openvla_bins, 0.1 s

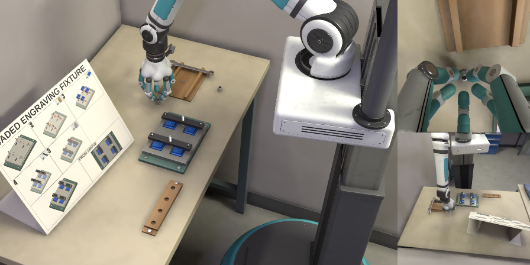R -136 -129 2023, -1 72 70, 13 69 -71, 26, tips 0 -24 146, 19 -6 145, 12 16 145, -12 16 145, -20 -6 145. Base. Camera 1364, 1 -72 -70

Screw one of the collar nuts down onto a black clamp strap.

128 131 131 128 128 128 52 128 128 128 129 128 128 128 128 128 127 129 128 127 128 128 128 128 128
